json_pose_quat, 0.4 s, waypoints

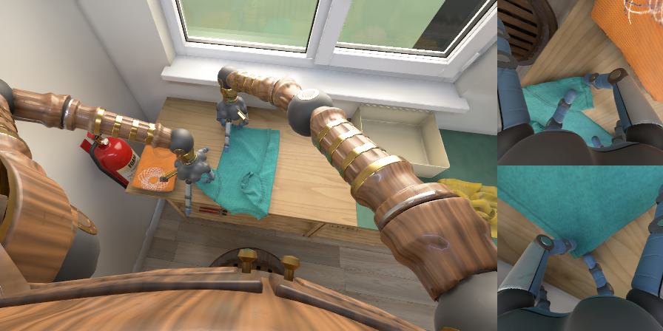R 747 189 859, -1 0 -100, 1 100 0, 28, tips 0 -23 178, 146 0 157, 0 25 179, -143 0 160. L 449 279 857, 0 0 -100, 0 100 0, 27, tips 0 24 177, 144 0 159, 0 -23 176, -143 0 160. Base. Camera 101 14 1710, 46 7 -88, 15 -99 0
{"right": {"position": [0.747, 0.189, 0.859], "rotation": [0.003, -0.003, -1.000, 0.000], "gripper": 0.028, "thumb": [0.000, -0.023, 0.178], "index": [0.146, 0.000, 0.157], "middle": [0.000, 0.025, 0.179], "ring": [-0.143, 0.000, 0.160]}, "left": {"position": [0.449, 0.279, 0.857], "rotation": [0.000, -0.001, -1.000, 0.001], "gripper": 0.027, "thumb": [0.000, 0.024, 0.177], "index": [0.144, 0.000, 0.159], "middle": [0.000, -0.023, 0.176], "ring": [-0.143, 0.000, 0.160]}, "base": [0.000, 0.000, 0.000]}

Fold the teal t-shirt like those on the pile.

{"right": {"position": [0.747, 0.187, 0.856], "rotation": [0.003, -0.003, -1.000, -0.003], "gripper": 0.018, "thumb": [0.000, -0.019, 0.179], "middle": [0.000, 0.018, 0.179], "ring": [-0.146, 0.000, 0.157]}, "left": {"position": [0.449, 0.277, 0.856], "rotation": [0.000, -0.001, -1.000, 0.000], "gripper": 0.000, "thumb": [0.000, 0.002, 0.165], "index": [0.130, 0.000, 0.170], "middle": [0.000, 0.004, 0.159], "ring": [-0.130, 0.000, 0.169]}}
